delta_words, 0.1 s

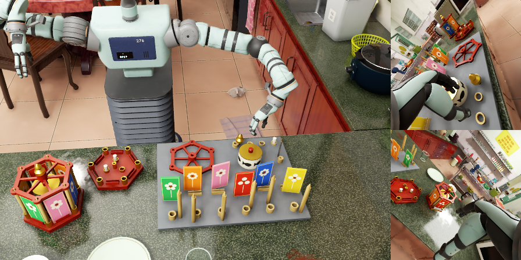R -580 682 1056, 0 100 0, 8 0 -100, 81, tips 13 -10 103, 18 89 104, 3 90 105. L 245 935 1012, -1 100 -1, 76 1 65, 44, tips 12 -11 105, 18 -68 106, 3 -68 105. Base. Camera 1036, 0 68 73, 100 0 0

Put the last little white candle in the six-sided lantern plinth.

R right 0 L right 47 down 11 away 8 ccw 2 close 1t500500500i500499500m500500500 B500500500
